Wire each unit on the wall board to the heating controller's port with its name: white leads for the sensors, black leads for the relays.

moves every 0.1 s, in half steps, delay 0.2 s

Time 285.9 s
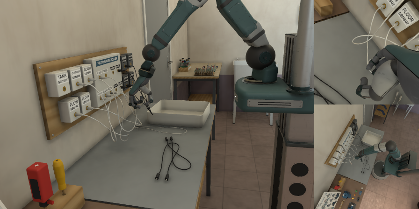C517 R481583511532595501405532499012t517528607i517566608m507543574e556462515

R529534484516442497500
R531536483516440497500
R531536483516440497500
R531534483516442497500
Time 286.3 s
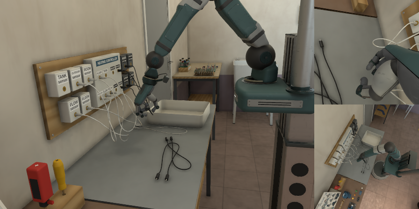C517 R487589509529593523413536467012t517528607i517566608m507543574e554464513

R532534485514442498500
R533536486514442498500
R533536486513442496500
R532534487513442496500
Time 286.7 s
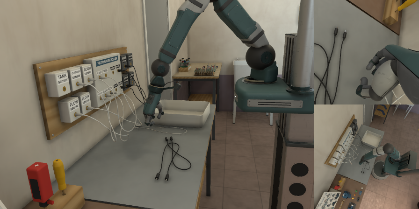C517 R493597506515588544436543437012t517528607i517566608m507543574e552465510

R530534486513442496500
R532534487511444498500
R526528490510452499500
R523524493507460499500
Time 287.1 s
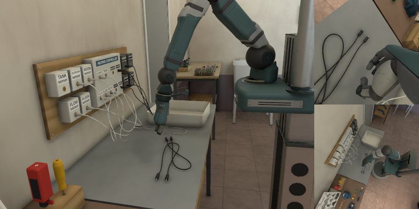C517 R499604504495583556469552420012t517528607i517566608m507543574e550468506

R519520494507466499500
R517516495506472500500
R509508498503484500500
R504504499
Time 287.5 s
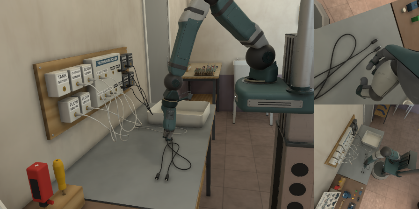C517 R503610503478579557495557418012t517528607i517566608m507543574e548470503

hold
R500500500
R501502499
R508514490495508510500
R515532478491514519500t500499500
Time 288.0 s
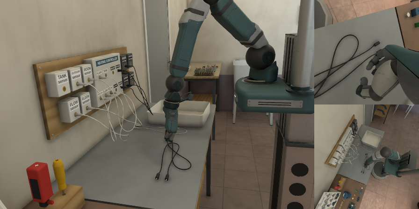C517 R504610502477579556497557418012t517528607i517566608m507543574e547470503

R524548464483522529500
R530560456476526533500i500501500
R535566452469528537500
R538568449463528536500t500499500
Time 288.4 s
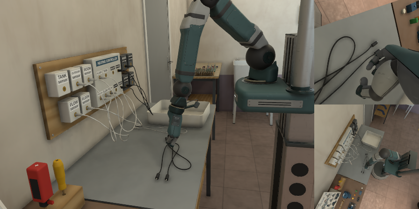C517 R507616498472580553481550415012t517528606i517566608m507543574e544474500

R536564451460524534500
R533560456462518529500
R526552469471512521500
R517546480480508513500
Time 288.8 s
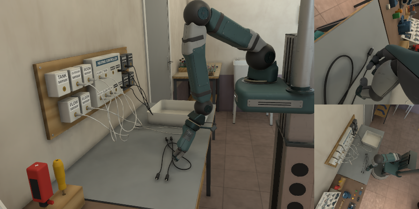C517 R514632487459583537453516413014t517527606i517567608m507543574e531498487

R509538489
R504530496497500503500t501505500i501495500
R501518499
Ri500495500
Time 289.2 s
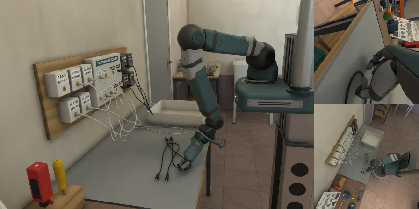C517 R517641483454584529448501415014t517527606i517567608m507543574e528510484

Ri500495500
hold
Rt500502500i500495500
Rt500502500
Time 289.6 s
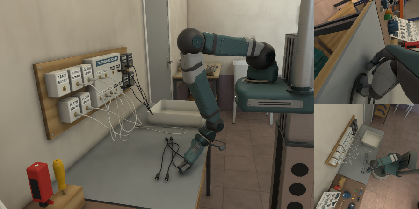C517 R517642482453584529448500415006t517531606i518562607m507543574e528512483

R501504501t500503500i500496501
Rt500503500i500496501
Rt501503500i501496500
Rt501503500i501495500
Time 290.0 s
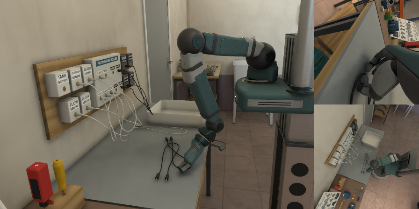C517 R517642482453584529448500415003t517533606i518559607m507543574e528512483

Rt501501500i500500501
Rt501500499i500498500
Rt501503498i501496498m500500497
Rt501506497i501494497
